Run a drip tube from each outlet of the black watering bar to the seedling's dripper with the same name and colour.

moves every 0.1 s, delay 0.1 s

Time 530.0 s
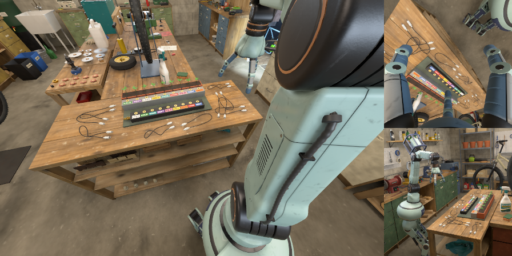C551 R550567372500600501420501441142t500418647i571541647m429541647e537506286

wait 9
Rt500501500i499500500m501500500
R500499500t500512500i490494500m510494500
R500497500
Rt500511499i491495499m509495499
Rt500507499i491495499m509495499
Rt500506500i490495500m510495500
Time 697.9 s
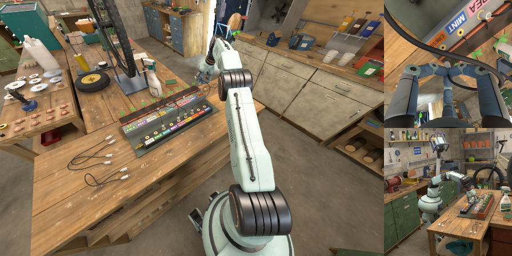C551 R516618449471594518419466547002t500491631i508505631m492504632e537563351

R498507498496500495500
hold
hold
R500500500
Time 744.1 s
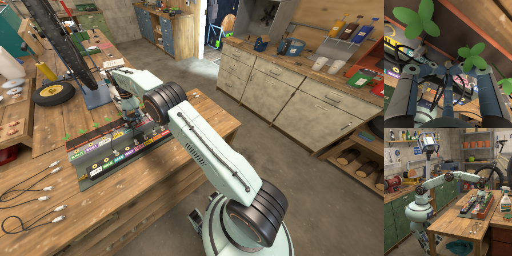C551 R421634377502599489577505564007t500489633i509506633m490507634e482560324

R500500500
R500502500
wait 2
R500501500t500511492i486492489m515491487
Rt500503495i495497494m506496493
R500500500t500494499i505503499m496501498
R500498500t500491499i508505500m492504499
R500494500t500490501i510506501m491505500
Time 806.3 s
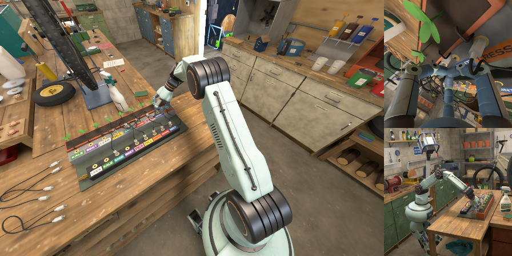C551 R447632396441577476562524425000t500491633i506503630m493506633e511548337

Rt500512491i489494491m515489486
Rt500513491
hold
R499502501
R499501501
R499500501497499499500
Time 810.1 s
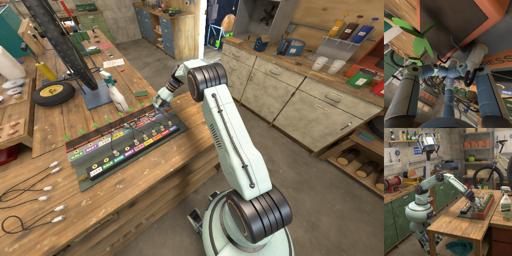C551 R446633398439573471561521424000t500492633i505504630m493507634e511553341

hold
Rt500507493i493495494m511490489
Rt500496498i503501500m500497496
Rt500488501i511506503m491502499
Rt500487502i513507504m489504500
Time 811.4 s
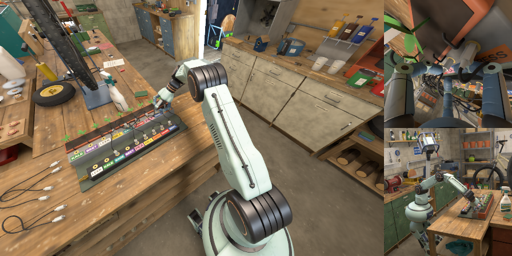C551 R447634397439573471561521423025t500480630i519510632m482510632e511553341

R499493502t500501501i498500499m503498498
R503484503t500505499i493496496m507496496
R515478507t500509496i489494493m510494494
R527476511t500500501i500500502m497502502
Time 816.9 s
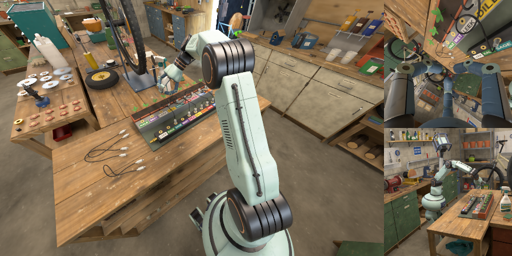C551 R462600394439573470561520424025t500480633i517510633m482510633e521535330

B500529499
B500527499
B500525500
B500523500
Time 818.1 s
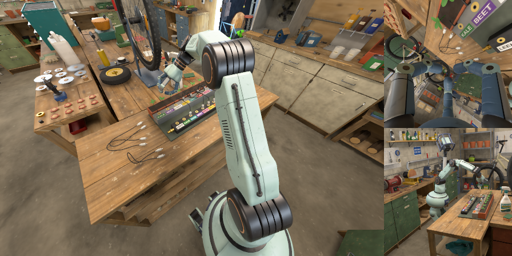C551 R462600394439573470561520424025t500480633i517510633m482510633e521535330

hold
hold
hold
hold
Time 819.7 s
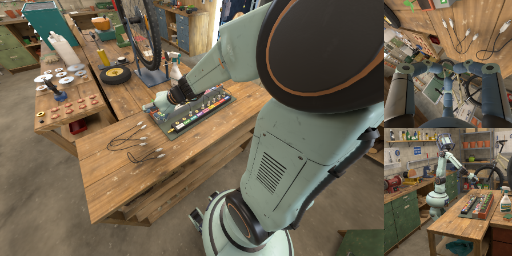C551 R456600354430567525486522403025t500480633i517510633m482510633e532505281

R495513461499521493500
R494514468499519492500
R493516473499519490500
R494522474496519487500
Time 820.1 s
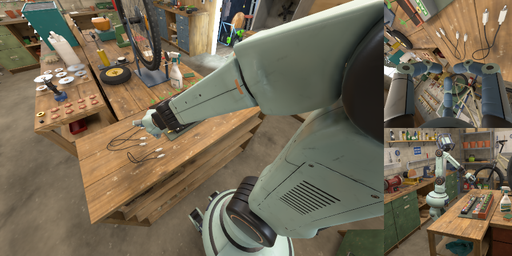C551 R454604339448572545459525412025t500480633i517510633m482510633e540503270

R495526476495520484500
R495526481496520482500
R495526485496519482500
R495526489496520482500
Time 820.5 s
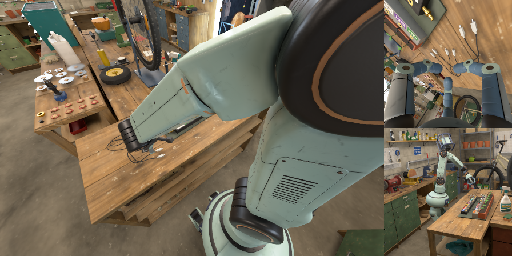C551 R453617328486585551440533427025t500480633i517510633m482510633e525506278

R496525493496520481500
R497525495496520481500
R497527496496520482500
R497529498496521483500
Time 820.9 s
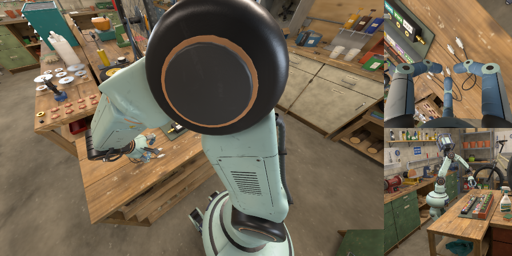C551 R453626325520587546432546443025t500480633i517510633m482510633e507513282

R498531499497518484500
R499534500497514486500
R499529501497509490500
R500519501
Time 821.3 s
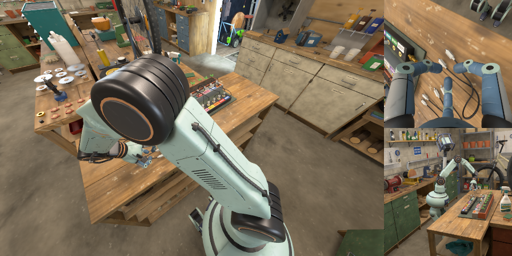C551 R453640324549580533432559457025t500480633i517510633m482510633e485528288

R501510500
hold
hold
R500500501
R504502502
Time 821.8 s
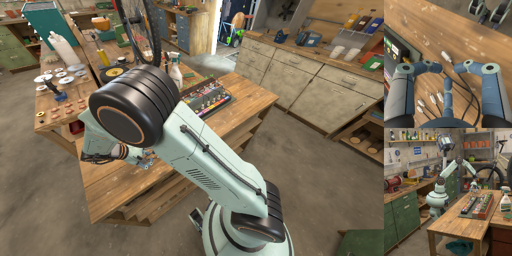C551 R453643325551580531432560458025t500480633i517510633m482510633e481532290

R510504504499499501500
R518507508498498503500
R522510510498497504500
R515515507498497504500
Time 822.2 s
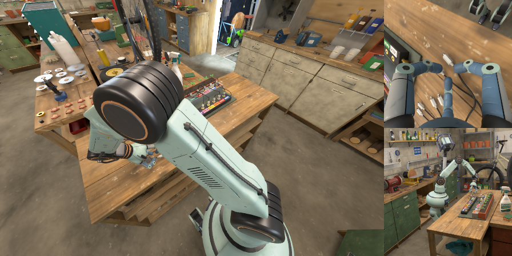C551 R457645326549581531432558456025t500480633i517510633m482510633e483530291

R506519502499498502500
R501516500499499501500
R499511500t500506500i495497500m504497500
R499506500
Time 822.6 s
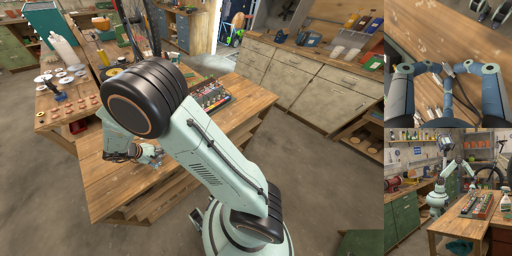C551 R461653328545584531431554452024t500480633i517510633m482510633e483531293

R500503500m504497500
Rt500500499i495497500m505497500
R500504499500500500500i495497499m500500499
R500505499i495497499
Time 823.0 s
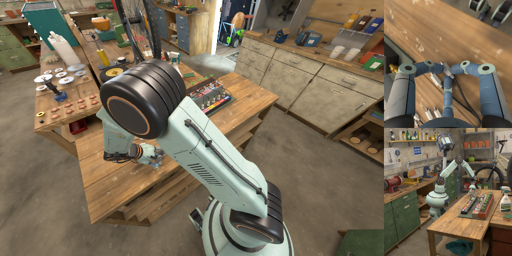C551 R460653328545584531431554452016t500481633i512506633m486508633e483532293

Rt500503499i497499498m504499498
R501501500t500505498i496499497m507498497
R501497500
R501488500i496499497m507498497
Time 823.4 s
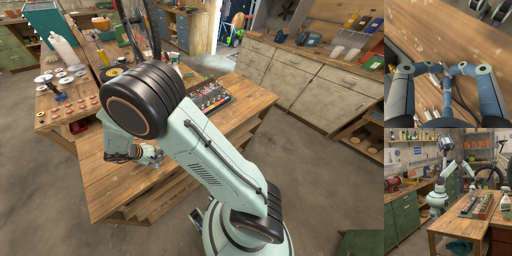C551 R461654328545584531431554452012t500483631i510504632m486507632e483531293

R500479500t500502500i494498497m507497497
R500472500t500502500i493498496m507497496
R500469500t500503499i492497495m508497495
R500475500t500503499i491497495m509497495
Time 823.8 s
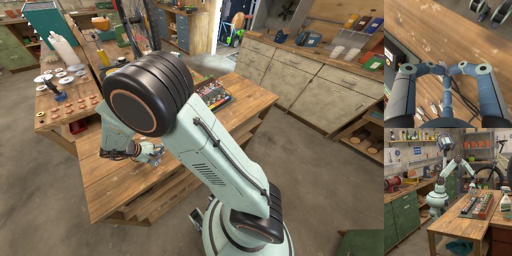C551 R461644328545584531431554452009t500486631i510504632m488505632e489525291

R500483500t500504499i491497495m509496495
R500492500t500504498i491496494m510496494
R500497500t500504497i490496492
Rt500505497m511495492
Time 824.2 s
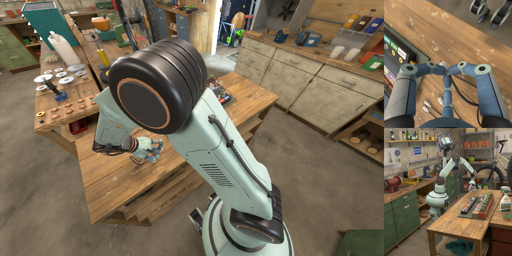C551 R461638328545584531431554452008t500486631i509504633m489505632e491523290

Ri489495491
Rt500504498
hold
hold
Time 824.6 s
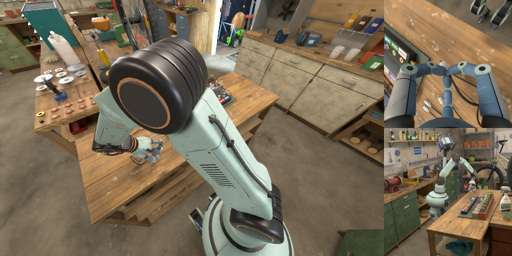C551 R461638328545584531431554452008t500487630i509504633m489505632e491523290

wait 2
R501493500
R504485502
R517479509
R531479517
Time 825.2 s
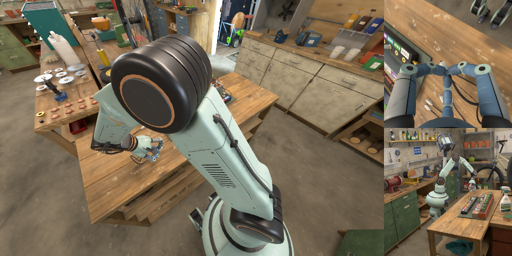C551 R461634328545584531431554452008t500487630i509504633m489505632e493522290

R542486523
R546495525i488495490m512494491
R547500526
R548500526t500505498i486494489m514494490
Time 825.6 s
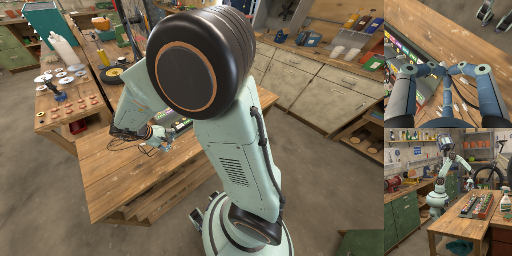C551 R480629339544584530431554452008t500487630i509504633m489505632e508514291

R549500526501500499500t500506497i485493487m515493488
R549500526501499499500i484493486m516493487
R548500526499495498500t500507496
R545499524498490497500t500507497
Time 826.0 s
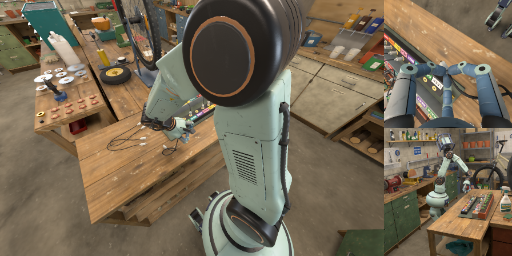C551 R499629349545584531431554452007t500487630i509504633m489505633e516512291

R535499519496482496500
R526499514494475495500
R520500510494472494500
R518500508494472494500
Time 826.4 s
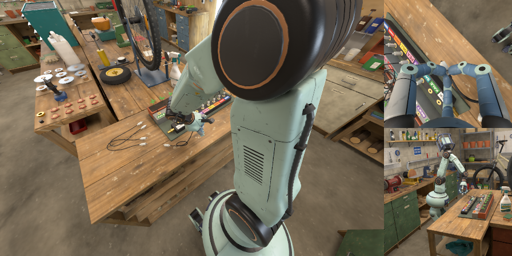C551 R515629357540584535448553433007t500487630i509504633m489505633e523509290

R517500508494471493500
R517499509495471493500
R517499509495472493500
R517499509495473492500
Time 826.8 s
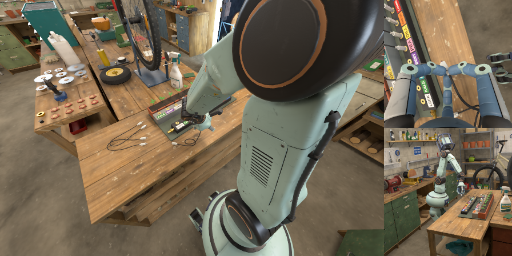C551 R523629362530585543492548413007t500487630i509504633m489505633e529507286

R518500508496472491500
R517500509496472491500
R516499509497473491500
R515499509497472491500
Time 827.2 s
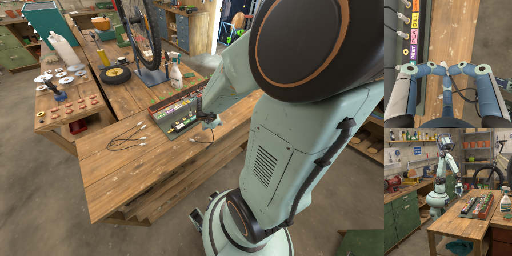C551 R529629365523585547529541413007t500487630i509504633m489505633e531506285

R513499509497472491500
R512500509498472491500
R511500509498472490500
R509499508498473490500
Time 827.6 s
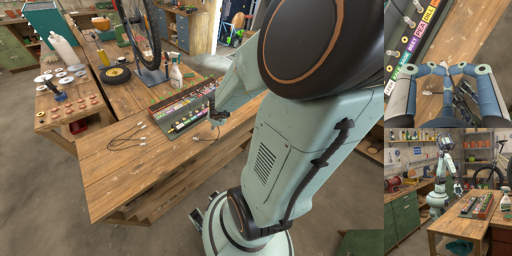C551 R535629369513585551567530433007t500487631i509504633m489505633e533506285

R508499509499472491500
R507499509499472491500
R506499509500473491500
R504499508501475492500
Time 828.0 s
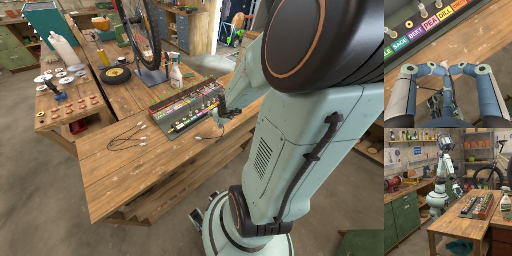C551 R539629373502585552594516471007t500487631i509504633m489505633e535507288

R503499508501475492500
R502499508502473492500
R502500509502472492500
R501500509502472492500
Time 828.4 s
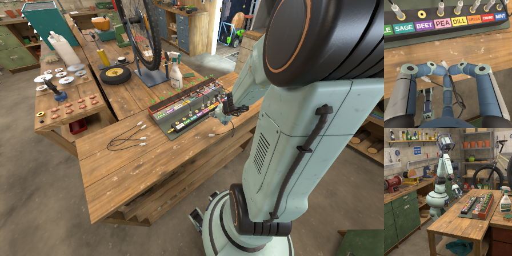C551 R539628377491585552599504511007t500487631i509504633m489505633e536508291

R499500508502472492500
R499499508503472492500
R498499509504472492500
R497500509504471493500t500506497i484493486
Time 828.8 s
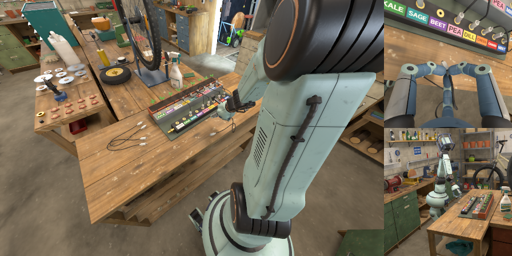C551 R539628381480585549586491551007t500487631i509504633m489505633e538509296

R496500508504471493500t500508495i484492488m516492488
R496500508505472494500t500507496i486493489m514493490
R494500508506472494500m515493489
R494499508506472494500t500506497i487494491m513494491
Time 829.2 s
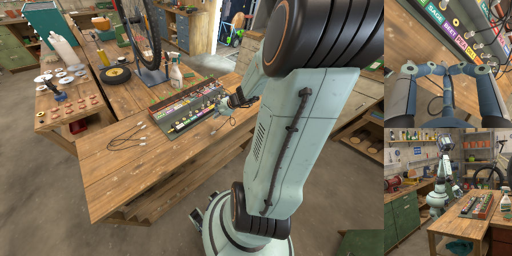C551 R537628384470585544560481578007t500487631i509504633m489505633e540511300

R493499508506471494500
R493500509506471495500
R492500509506472496500t500507496i487494490
R491499508507472496500
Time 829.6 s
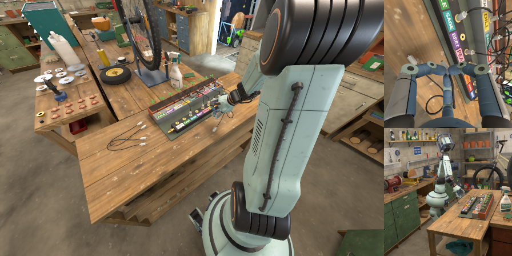C551 R533628388459584534514469594007t500487631i509504634m489505633e542514308

R490499508508472496500
R490500508508472496500
R490500508508471496500
R489500508507472497500
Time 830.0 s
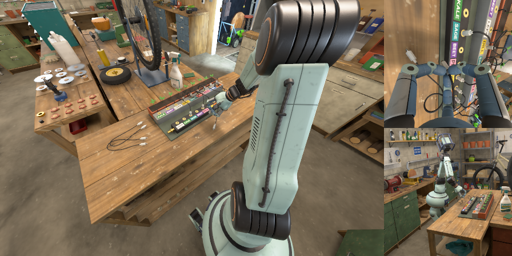C551 R529628391451584524472459587007t500487631i509504634m489505634e543518314

R489499508508472498500
R489500508508472498500
R489500507508472498500
R489500507508472498500
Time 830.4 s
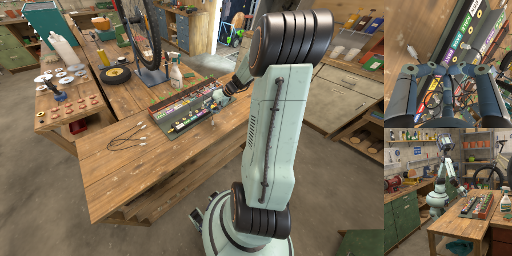C551 R524628394447584511437452562007t500487631i509504634m489505634e542522321

R489500508509472499500
R489500508509472499500
R487499509509472499500
R485499510508472500500
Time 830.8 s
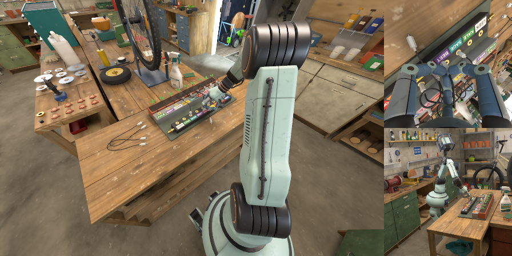C551 R519628397446584501419448528007t500487631i509504634m489505634e542526325

R483500511508475500500
R481500513508479500500
R483499511505486500500
R488499507
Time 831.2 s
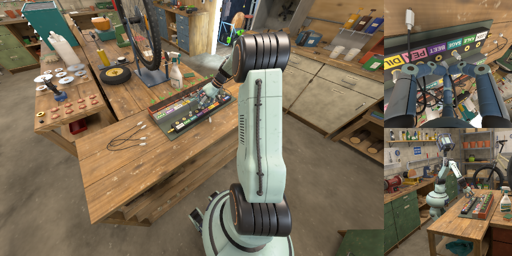C551 R511628402449585490416448487007t500487631i509504634m489505634e538533332

R494500504
R498500501
hold
hold
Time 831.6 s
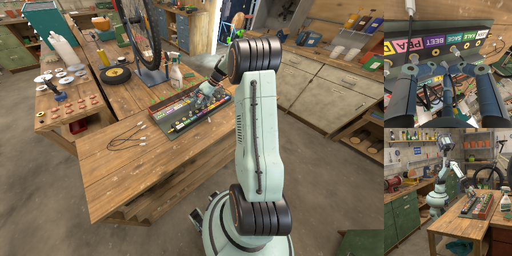C551 R509628403449585489416448485007t500487631i509504634m489505634e537534333

hold
hold
R500505500501500499500
R501511500501500498500
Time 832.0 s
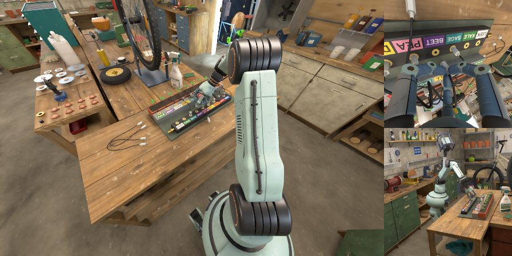C551 R509628403449585489416448485007t500487631i509504634m489505634e537534333

R501515500500500497500
R501517500500500496500
R500514500
R500510500
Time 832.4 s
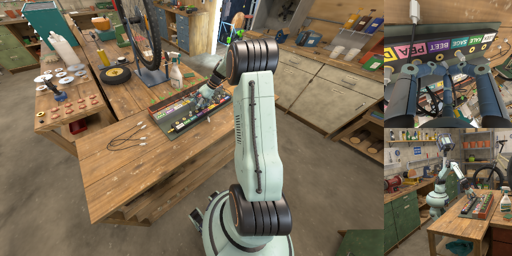C551 R509634403453588490414452485007t500487631i509504634m489505634e536535334

R500509500
R500510500
R500513500t500507496i486492488m515492489
R500516500t500508496i484491487m516491487
